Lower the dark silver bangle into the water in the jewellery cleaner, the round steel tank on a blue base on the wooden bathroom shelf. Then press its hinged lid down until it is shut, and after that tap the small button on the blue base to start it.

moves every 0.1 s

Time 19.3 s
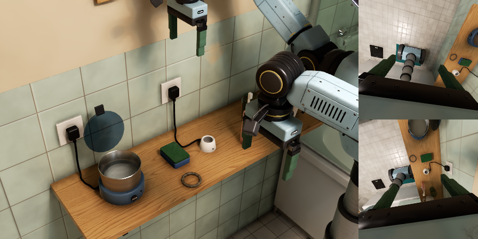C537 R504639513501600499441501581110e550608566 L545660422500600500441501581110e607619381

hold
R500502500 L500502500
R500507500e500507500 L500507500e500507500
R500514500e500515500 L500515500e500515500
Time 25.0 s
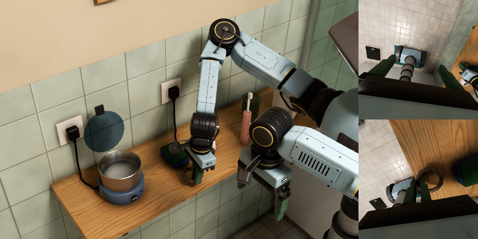C537 R513746494494600497455500589012e532656558 L545692422501600500441501581110e607651381

R487453498500503500500
R477454497500503500500
R469459495500503500500
R463464495500503500500
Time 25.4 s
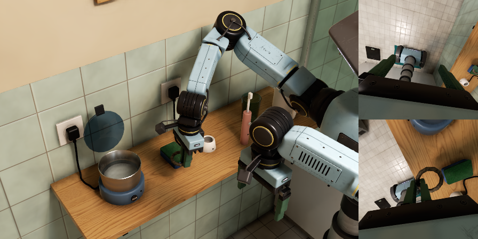C537 R502727492494600497459500591012e536650559 L545692422500600500441501581110e607651381

R459468494500503500500
R455477493500503500500
R452487493501503500500
R449497493501503501500
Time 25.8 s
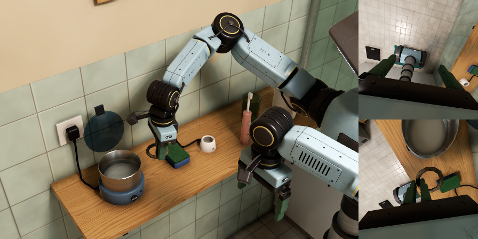C537 R482718489494600498463500593012e532647548 L545692422500600499441501581110e607651381

R449503493500502501500
R450507494500502501500
R453508494
R463506495500501501500
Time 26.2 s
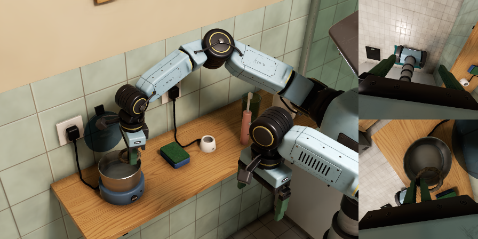C537 R462720486494600498465500594012e524652533 L545692422500600499441501581110e607651381

R475504497
R487502499500501501500
hold
hold
hold
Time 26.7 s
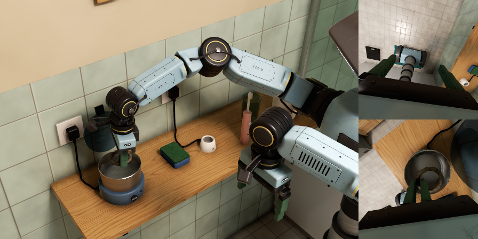C537 R457721485493600498466500594012e522656527 L545692422500600500441501581110e607651381

R499512501
R498524501
R497531501
R497530500
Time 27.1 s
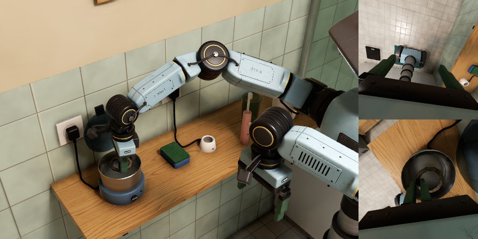C537 R456729486493600498466500594012e521659526 L545692422501600500441501581110e607651381

R498527500
R499522500
R499517500
R500513500500500499511
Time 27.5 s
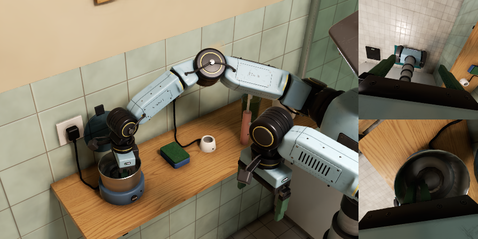C537 R455739486493600498467500594012e519664525 L545692422500600500441501581110e607651381

R500507500
hold
hold
hold
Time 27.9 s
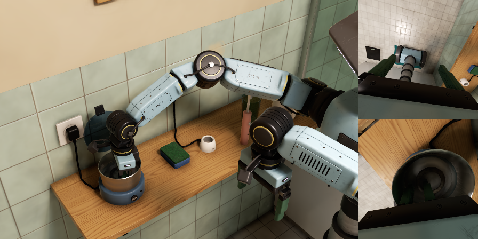C537 R455741486494600497466500594023e519665525 L545692422500600500441501581110e607651381

hold
R499487500
R499472500
R500459500500500501500
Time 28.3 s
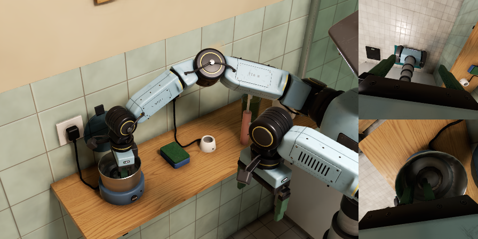C537 R455735486494600497466500594023e520662525 L545692422501600500441501581110e607651381

R500455500499500502511
R497452502498500506500
R494452504496500511518e512478523
R493453505495499516500
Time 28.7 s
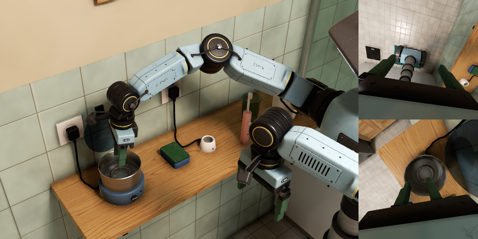C537 R454715486485599494466500594046e524653531 L545692421501600500441501581110e607651381

R493455505494499518512
R493456505493500518500
R492456505493500518512
R492456506494500518500
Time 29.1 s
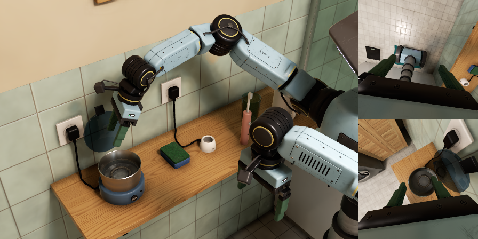C537 R451696489459590485466500594070e531645544 L545692422501600500441501581110e607651381

R491456508494500517508
R487462514495500514500
R482472522496500511500
R478486530498500507500
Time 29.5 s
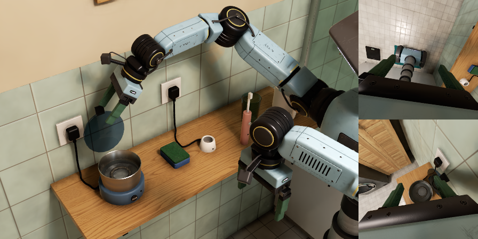C537 R447681493443579479466500594078e536644552 L545692422500600500441501581110e607651381

R478499532
R483513526
R489522516
R495525507
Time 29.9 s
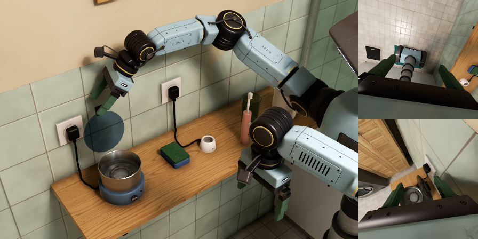C537 R439684505439576477465500594078e535649556 L545692422500600500441501581110e607651381

R500521499
R506511490
R512501482e501497499
R517495475
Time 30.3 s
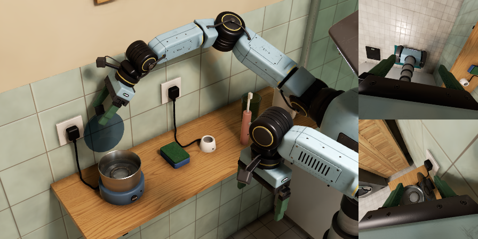C537 R440690503439576478466500594078e535649556 L545692422501600500441501581110e607651381

R519496471
R522500467
R524505464
R524512463
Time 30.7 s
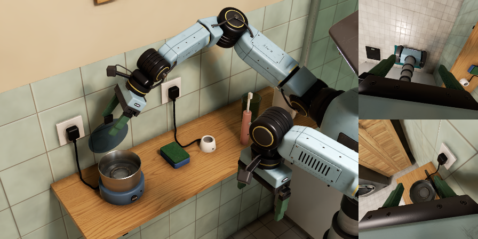C537 R450690488439576478466500594078e536644553 L545692422501600500441501581110e607651381

R524518464499499501500
R523524467
R521528471
R518533474
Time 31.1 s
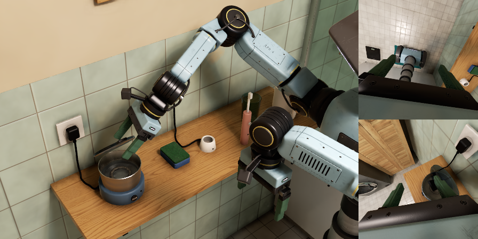C537 R459698476439576477465500594078e535640546 L545692422501600500441501581110e607651381

R515536476e490504482
R512537481e488511486
R510537486e486518491
R507532491e488517494
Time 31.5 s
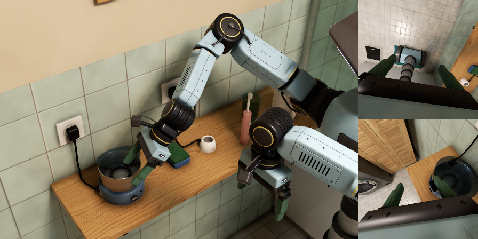C537 R465715467439576478466500594078e530644539 L545692422501600500441501581110e607651381

R504525494
R502519496
R502514498
R501508499
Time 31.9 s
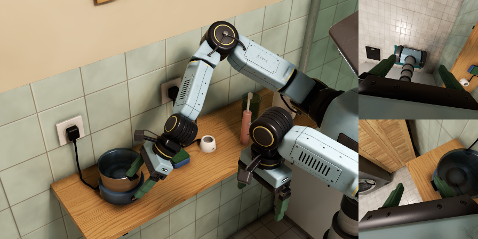C537 R467724465439576478466500594078e527648537 L545692422500600500441501581110e607651381

R500503500
hold
hold
R505494495500502501495
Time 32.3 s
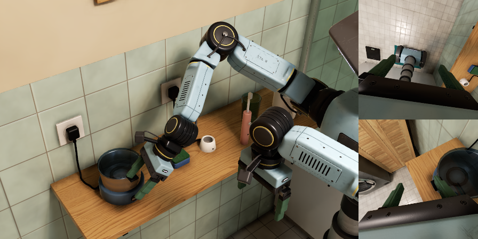C537 R467724465439576478466500594078e527648536 L545692422500600500441501581110e607651381

R510489489499504502460
R514492483499506504500e498498487
R514502483500507505460e493507483
R510514488500507505471e492509481
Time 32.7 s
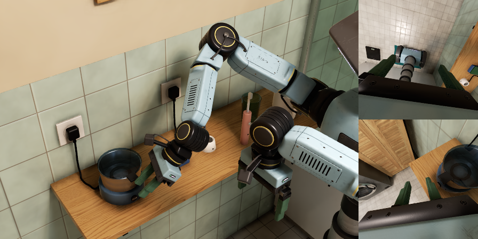C537 R472722459433572483473498596031e526648531 L545692422500600500441501581110e607651381

R506524496500507505479e491513482
R502533507500507505500
R498540516500507505496
R495543521500507504500
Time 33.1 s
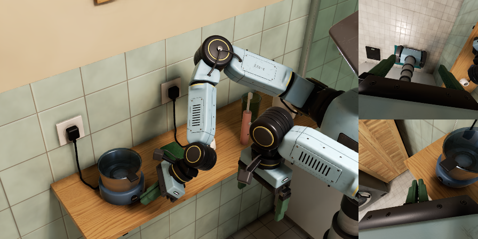C537 R473735461427567491484496599002e522655525 L545692422500600500441501581110e607651381

R495543521500506504495
R494534520500505504500
R492523520
R490511518500502501500
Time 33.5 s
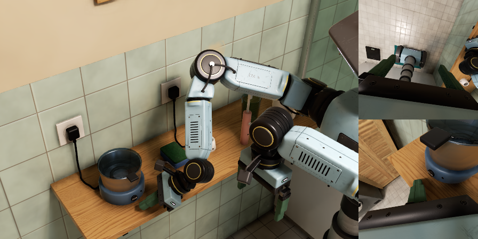C537 R470750469423564496491496600000e519664525 L545692422500600500441501581110e607651381

R489505516
R491501512
R494500509
R497500505
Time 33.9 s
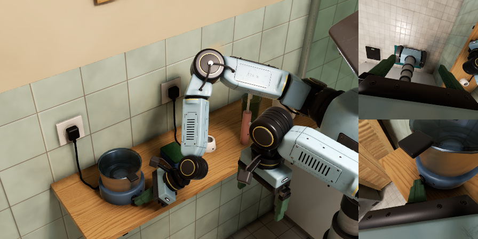C537 R466751475423563497492496600000e519665528 L545692422500600500441501581110e607651381

R499500503
hold
hold
R507497492e499501496 L500500501
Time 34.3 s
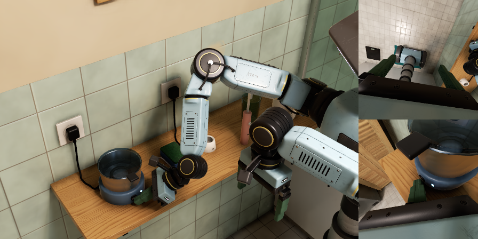C537 R466751475423563496492496600000e519665529 L545692421501600500441501581110e607651381

R514492482500500500520
R519483477500499499500
R522476478500498499540
R523467483500497498540
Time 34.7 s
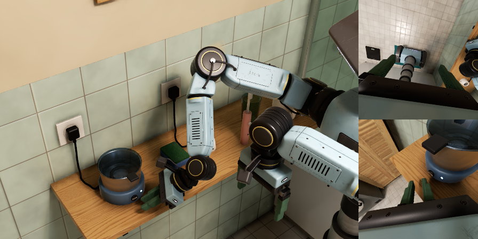C537 R472746468423564496491496600020e520661525 L545692422501600500441501581110e607651381

R522463488500496497540
R521461491500496497540
R520465492500496497540
R515473494500497498540
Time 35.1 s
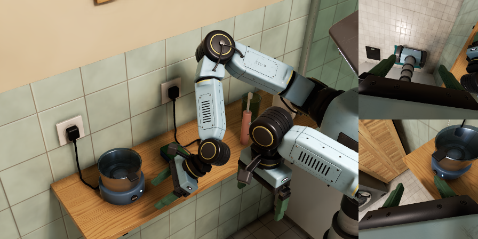C537 R483729463426567491484496599085e525650528 L545692422501600500441501581110e607651381

R510481496500498498500e506491507
R504490498500499499500
hold
R500500499
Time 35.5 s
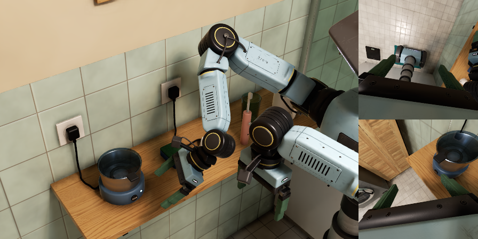C537 R485724462428568490482497598110e526647530 L545692422501600500441501581110e607651381

hold
hold
hold
hold
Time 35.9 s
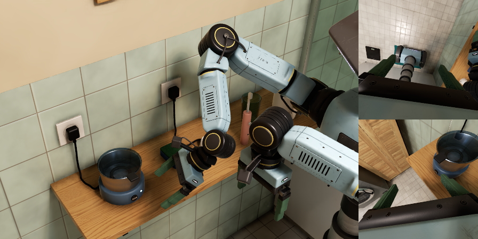C537 R485724462428568489483497598110e526647530 L545692422500600500441501581110e607651381

hold
hold
hold
hold
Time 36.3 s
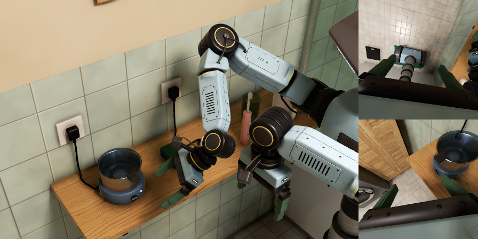C537 R485724462428568489482497598110e526647530 L545692422500600500441501581110e607651381

hold
hold
hold
hold
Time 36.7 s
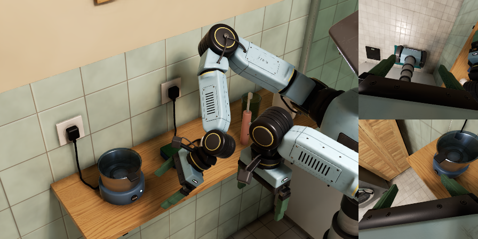C537 R485724462428568489482497598110e526647530 L545692422500600500441501581110e607651381

hold
hold
hold
hold
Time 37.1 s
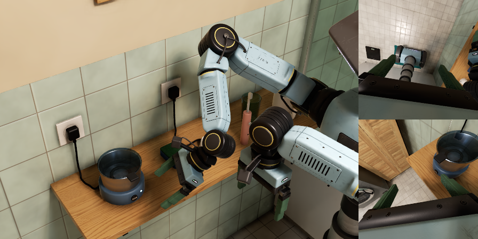C537 R485724462428568489482497598110e526647530 L545692422501600500441501581110e607651381

done
